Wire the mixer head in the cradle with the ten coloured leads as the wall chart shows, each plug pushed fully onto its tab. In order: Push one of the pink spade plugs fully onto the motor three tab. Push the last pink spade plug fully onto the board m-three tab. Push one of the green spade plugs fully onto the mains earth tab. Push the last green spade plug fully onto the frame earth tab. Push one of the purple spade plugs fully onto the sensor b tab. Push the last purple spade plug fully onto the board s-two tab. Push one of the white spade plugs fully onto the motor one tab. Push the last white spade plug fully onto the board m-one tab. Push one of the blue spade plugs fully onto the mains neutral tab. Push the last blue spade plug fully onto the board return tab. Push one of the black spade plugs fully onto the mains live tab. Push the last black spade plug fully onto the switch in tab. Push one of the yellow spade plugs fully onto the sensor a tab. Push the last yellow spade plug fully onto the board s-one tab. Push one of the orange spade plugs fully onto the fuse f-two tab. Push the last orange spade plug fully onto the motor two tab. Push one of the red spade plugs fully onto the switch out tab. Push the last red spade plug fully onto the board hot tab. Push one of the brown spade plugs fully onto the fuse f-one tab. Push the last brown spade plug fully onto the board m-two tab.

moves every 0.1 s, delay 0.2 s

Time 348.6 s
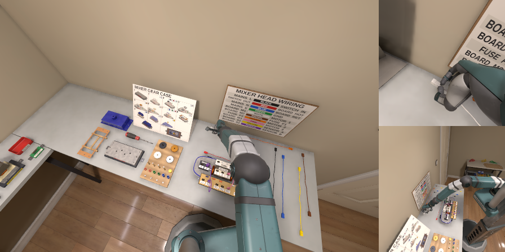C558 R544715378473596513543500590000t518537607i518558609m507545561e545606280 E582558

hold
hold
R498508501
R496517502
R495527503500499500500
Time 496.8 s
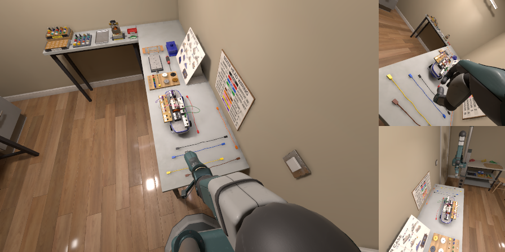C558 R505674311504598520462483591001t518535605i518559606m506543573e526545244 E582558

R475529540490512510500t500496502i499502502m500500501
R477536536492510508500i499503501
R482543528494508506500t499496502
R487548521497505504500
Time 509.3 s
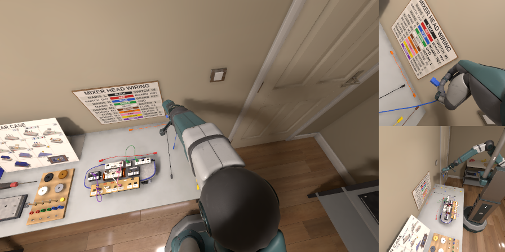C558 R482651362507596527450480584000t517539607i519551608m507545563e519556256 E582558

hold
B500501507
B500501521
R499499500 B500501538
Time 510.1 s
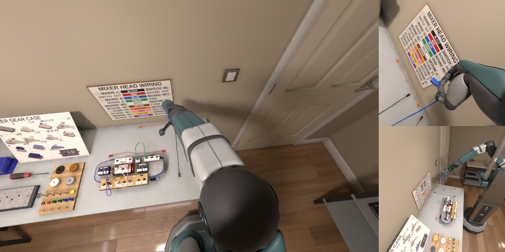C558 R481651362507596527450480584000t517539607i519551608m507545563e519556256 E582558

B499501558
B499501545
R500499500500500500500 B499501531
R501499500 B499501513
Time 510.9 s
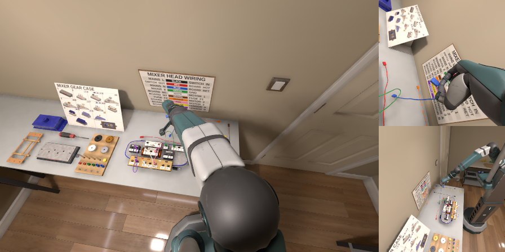C558 R482651362507596527450480584000t517539607i519551608m507545563e519556256 E582558

B500500500
hold
hold
hold
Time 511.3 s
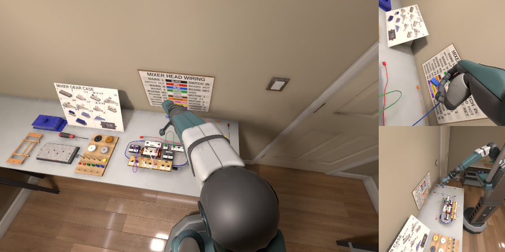C558 R482651362507596527450480584000t517539607i519551608m507545563e519556256 E582558

hold
hold
hold
hold
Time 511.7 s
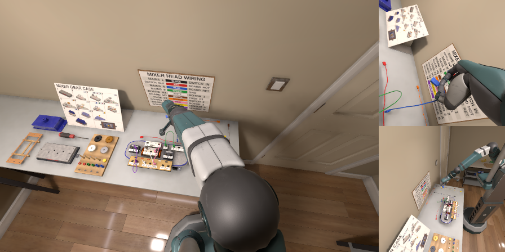C558 R482651362507596527450480584000t517539607i519551608m507545563e519556256 E582558

hold
hold
hold
hold
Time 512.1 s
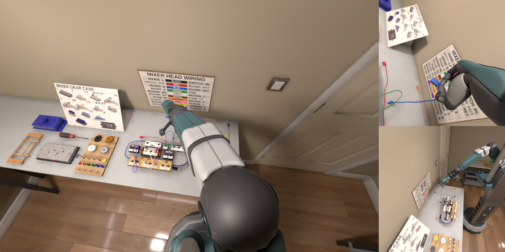C558 R482651362507596527450480584000t517539607i519551608m507545563e519556256 E582558

hold
hold
hold
R502500508500501500500
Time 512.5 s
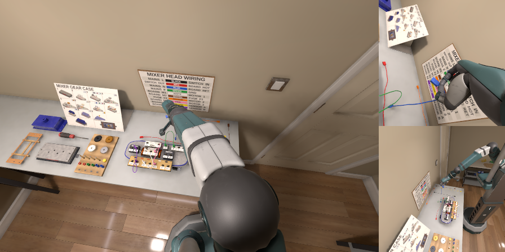C558 R482651362507596527450480584000t517539607i519551608m507545563e519556256 E582558

R503500519
R504500531500502500500
R503501539500502500500
R497503543t502516490i503485489
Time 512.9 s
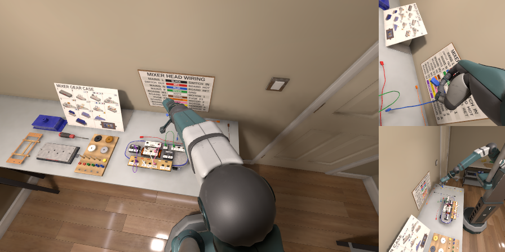C558 R482651366507596527451480585000t517539607i519551608m507545563e519559258 E582558

R488505544
R479509542501499500500t503518488i504483487
R475515536501498500500t503521485i504481484
R491525526501500500500t504523483i505479482
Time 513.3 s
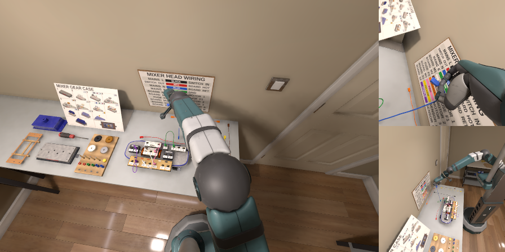C558 R481652384508596526452480586000t518539607i519551608m507545563e517574268 E582558

R513532518501502500500t505525480i506477479
R530533509501504501500t505527478i506476477
R537531502502505500500t504524481i505478480
R539529494503503498500t503521485i504481484m500501498
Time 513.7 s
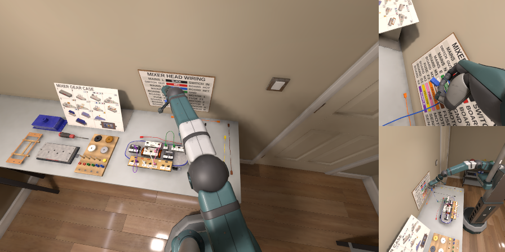C558 R478662396509596526453481586000t518539607i519551608m507545563e516597276 E582558

R537527486504500495500t503517489i504484488
R535523476507496492500t502514491i503487490
R530520466509493488500m500500501
R525516458510490485500t503517489i504484488
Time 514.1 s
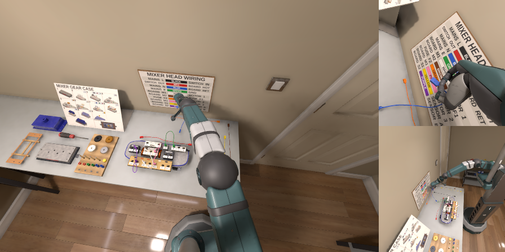C558 R495676393513594531454478586000t518539607i519551608m507546561e522589276 E582558

R520514454512488483500t503520486i504482485
R513512453514486480500t504522484i505480483
R507510454514485478500t504524482i506478481
R498508459515484477500t505526479i506476478
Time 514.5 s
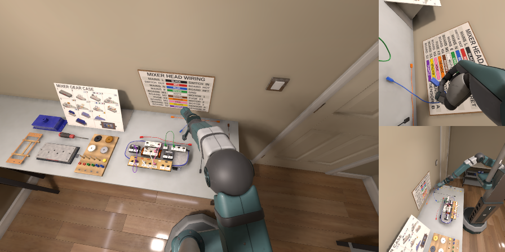C558 R506682376527582550437476574000t518539607i519551608m507546562e524577271 E582558

R491506464516484477500t505527478i507476477
R486505468516485478500m500499501
R483504471516486478500
R484503474516487479500
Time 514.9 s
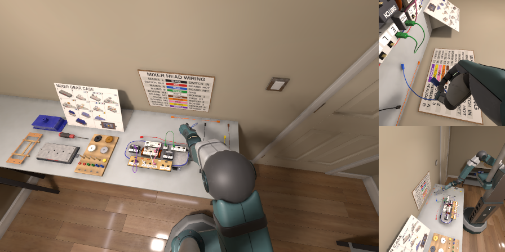C558 R505684361536561571417485554000t518540607i519551608m507546562e522575270 E582558

R485503477514489482500
R488505481512492485500t504524481i506478480m500501499
R491506484510494488500t504521485i505481484m500501498
R494507488507496492500t503517488i504484487
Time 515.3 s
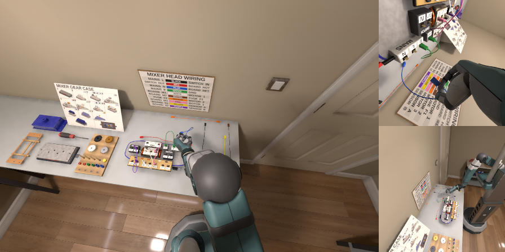C558 R498684351534532589406501535000t518540607i519551608m507545563e516579270 E582558

R496507492504497495500t502514491i503487490
R499505495502499498500
Rm500500501
hold
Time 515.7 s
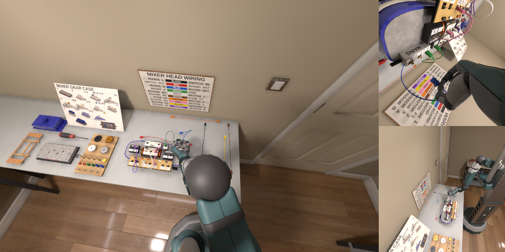C558 R495686345531517594405510529000t518539607i519551608m507546561e513583271 E582558

R500500500
hold
hold
R500500500
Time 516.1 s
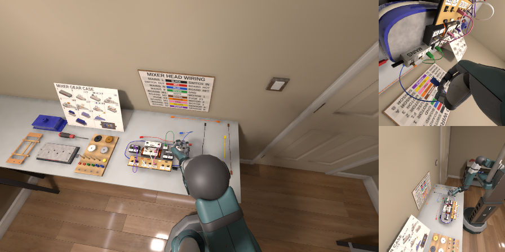C558 R495686345531517594405510529000t518539607i519551608m507546562e512584271 E582558

Rm500499501
hold
hold
hold
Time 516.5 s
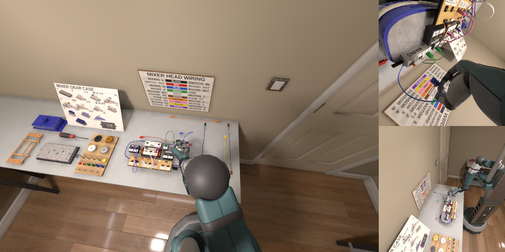C558 R495687345531517594405510529000t518539607i519551608m507545562e512584271 E582558

hold
hold
hold
hold
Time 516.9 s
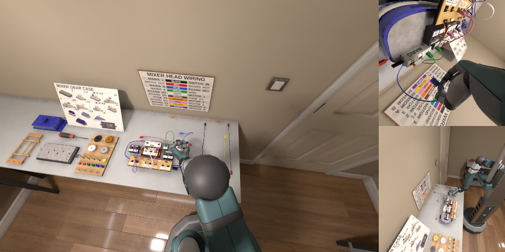C558 R495687345531517594405510529000t518539607i519551608m507545563e512584271 E582558

hold
hold
hold
hold
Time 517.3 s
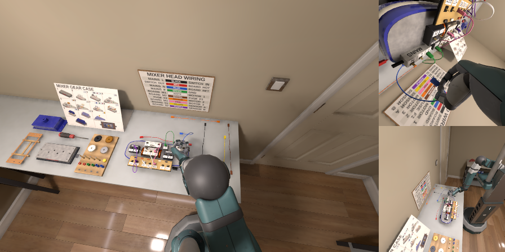C558 R495687345531517594405510529000t518539607i519551608m507545563e512584271 E582558

hold
hold
hold
hold
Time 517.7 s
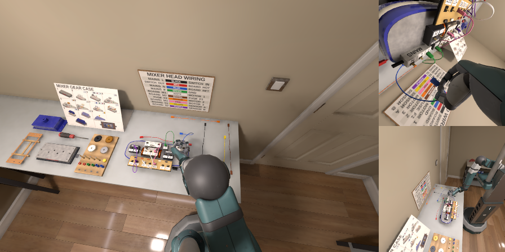C558 R495687345531517594405510529000t518539607i519551608m507545563e512584271 E582558

hold
hold
hold
hold
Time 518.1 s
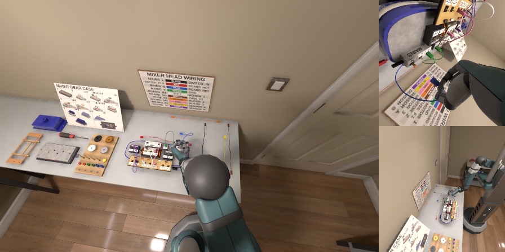C558 R495687345531517594405510529000t518539607i519551608m507545563e512584271 E582558

hold
hold
hold
hold
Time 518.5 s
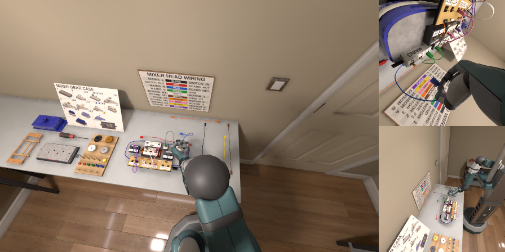C558 R495687345531517594405510529000t518539607i519551608m507545563e512584271 E582558

hold
hold
hold
hold
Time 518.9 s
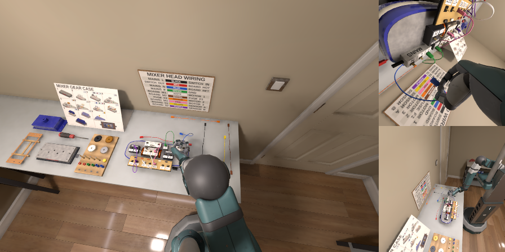C558 R495687345531517594405510529000t518539607i519551608m507545563e512584271 E582558

hold
hold
hold
hold
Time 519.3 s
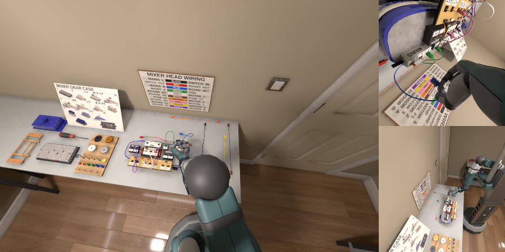C558 R495687345531517594405510529000t518539607i519551608m507545563e512584271 E582558

hold
hold
R500504500
R500509500500500499500
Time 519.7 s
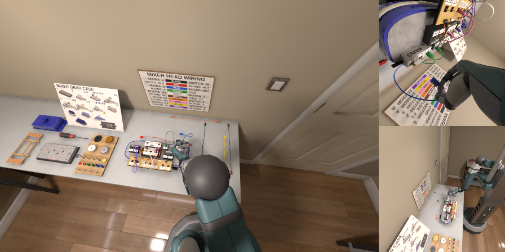C558 R495687345531517594405510529000t518539607i519551608m507545563e512584271 E582558

R500515500
R500518500500500499500
R500518499500500499500
R499517500
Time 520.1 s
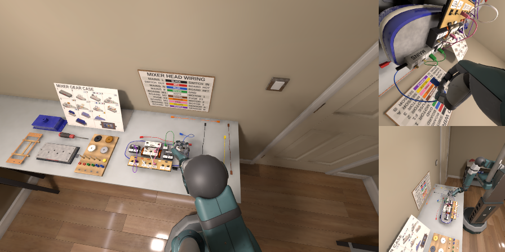C558 R495690345531517594405511529000t518539607i519551608m507545563e512587272 E582558

R499515500
R500512499500500499500
R500508499
R500507499500500500500
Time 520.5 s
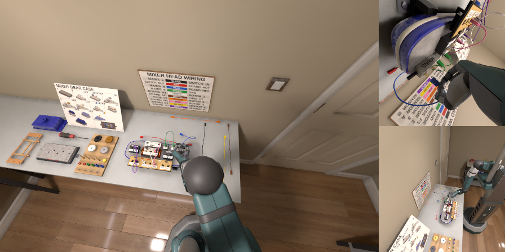C558 R495698345530516594405512529000t518539607i519551608m507545563e511595274 E582558

R499506500
R499505500
R500504499t502516490i503485489
Rt503519488i504483487
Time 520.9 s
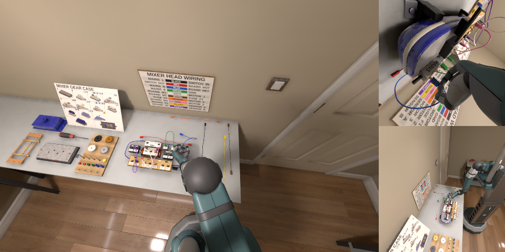C558 R495701345530516594405512529000t518539607i519551608m507545563e511598275 E582558

Rt503521485i504481484
Rt504523483i505479482
Rt504525480i506477479
Rt505527478i507475477
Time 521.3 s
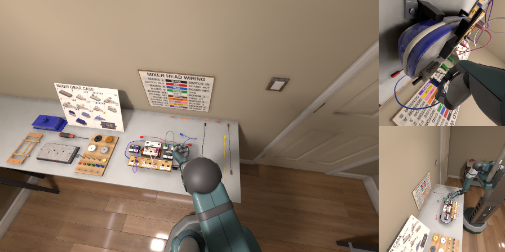C558 R495701345530516594405512529000t518539607i519551608m507545563e511598275 E582558

hold
hold
R501504500
R501506500
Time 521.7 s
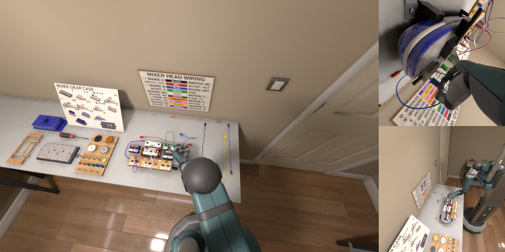C558 R495701345530516594405512529000t518540607i519551608m507545563e511598275 E582558

R501508499
R501510499
R501511499
R501512499
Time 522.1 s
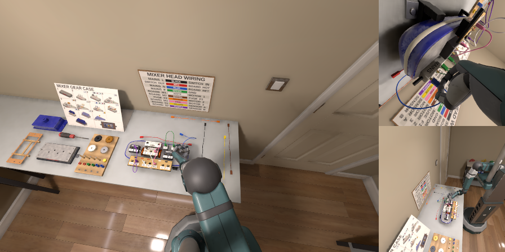C558 R495701346530515594405512529000t518540607i519551608m507545563e511599275 E582558

R501512499
hold
hold
R502513498
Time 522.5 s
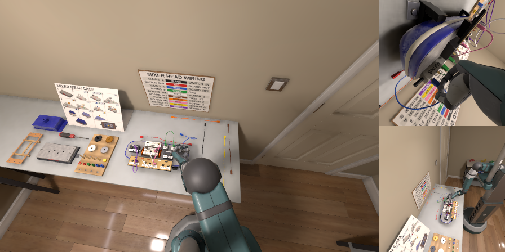C558 R494702346530515594405511529000t518540607i519551608m507545563e511600276 E582558

R503514497
R503514498
R502514498
hold
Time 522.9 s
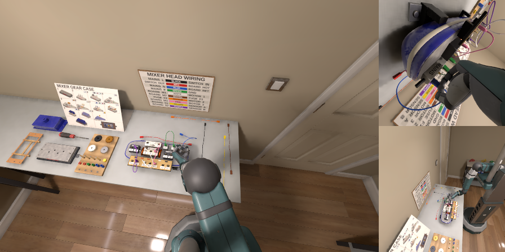C558 R495703346530515594405512529000t518540607i519551608m507545563e511600276 E582558

hold
R502516498
R502518498
hold
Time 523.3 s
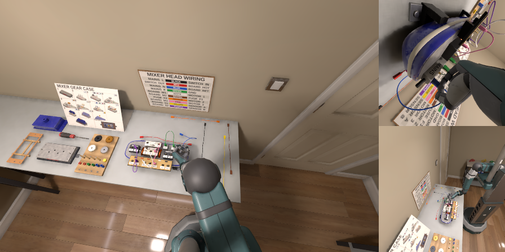C558 R495703346530515594405511529000t518540607i519551608m507545563e511601276 E582558

R502517498
R501512499
R501506499
R501501500
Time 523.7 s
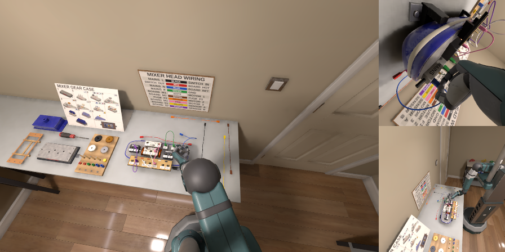C558 R495703347530515594405511529000t518540607i519550608m507545563e511601277 E582558

R500498500
R500498500
hold
R500500500t504525480i506477479
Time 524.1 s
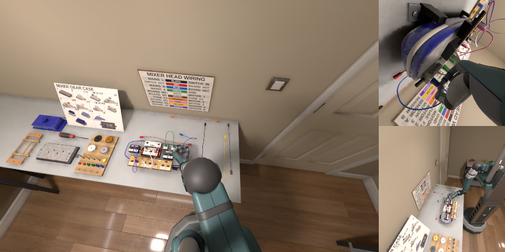C558 R495702345530517594405512529000t518540607i519550608m507545563e511599275 E582558

R500501500t503523484i505480483m500501499
Rt503519487i504483486m500501498
Rt502515490i503486489
Rt503518489i504484488m499500500
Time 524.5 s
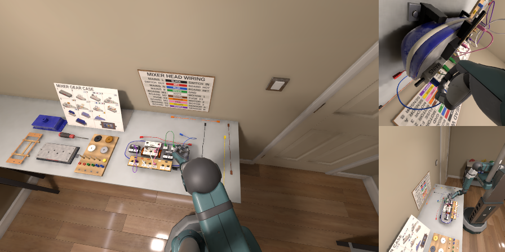C558 R495702345530516594405512529000t518539607i519550608m507545562e511599275 E582558

Rt502515491i503486490
Rt503518488i504484487m500500501
Rt503521486i504482485
Rt503518488i504484487m500500502
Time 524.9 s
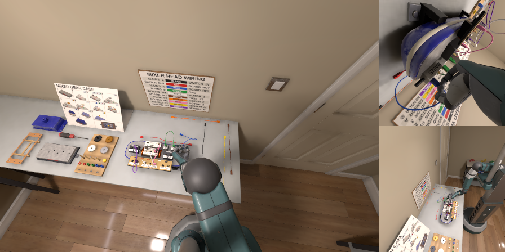C558 R495702345530516594405512529000t518539607i519551609m506545561e511599275 E582558

Rt501508493i501495493m500498504
Rt500496498i499508498m500498509
Rt500492500i499512500m500499507
Rt500491501i498513501m500500505
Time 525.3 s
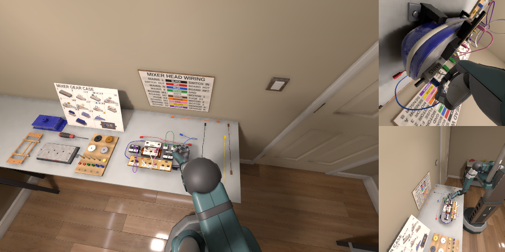C558 R495702345530516594405512529000t518539607i519551608m506545563e511599275 E582558

Rt500493501i499508501m500500502
Rt500497500i500502500m500500502
Rt500500499m500500504
R499498496t500501500i500499500
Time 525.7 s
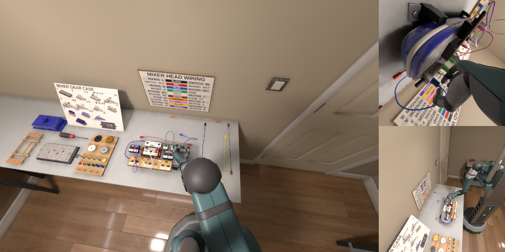C558 R495703345530516594405512529008t517530607i518564608m507544571e511599275 E582558

R497494490500499500500
R496486485499499501500
R495476483496499504500
R495466486491501509500
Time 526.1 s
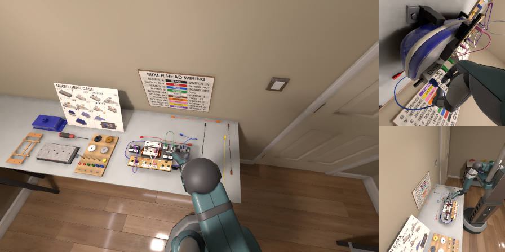C558 R494701343530516594405512528008t518530606i518564608m507543574e511598274 E582558

R497459492485505515500
R499461497481508520500
R501469501480511522500
R502477503480512522500
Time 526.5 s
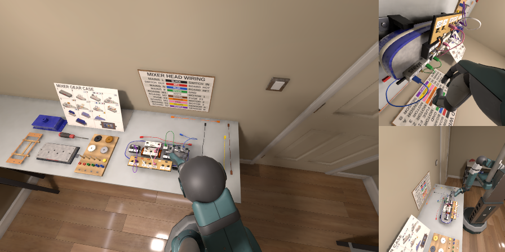C558 R492687337529536589405501530008t518531606i518564608m507543575e512574266 E582558

R501482505480514522500
R501484506481515522500
R502485506482515520500
R502487505484515518500
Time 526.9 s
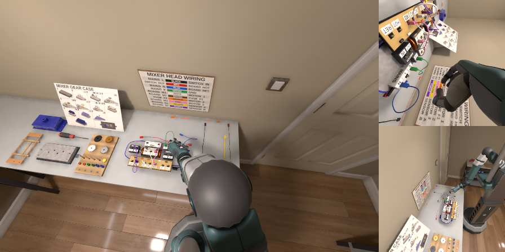C558 R493679338527565571413485547008t518531606i518564608m507543575e516564261 E582558

R502488504486514516500
R501490504487513514500
R501492503489512512500
R501492503491510510500
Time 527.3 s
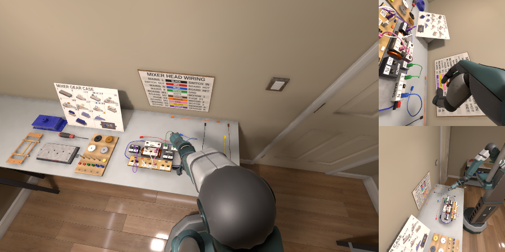C558 R493674339519586547431477569008t518531606i518564608m507543575e519557256 E582558

R501494502493508508500
R501495502494507506500
R501496502496505505500
R501498501497503503500
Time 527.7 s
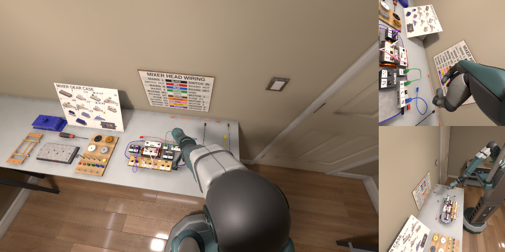C558 R493672340511594532446478582008t518531606i518564608m507543575e521554254 E582558

hold
hold
R501502505498504503500t500504500i500496500
R502505511496508507500t500506497i501494497m500500499
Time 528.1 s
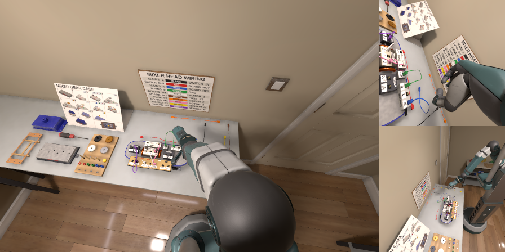C558 R493671340508596527452480585008t518531606i518564608m507543575e521554254 E582558

R502509517494513511500t500503500i500496500m499500500
R503512522492517514500t501507496i502492496m500500498
R504513526490520517500t500500501i500500501m500500501
R505514527490522518500t501505497i501494497m500500499
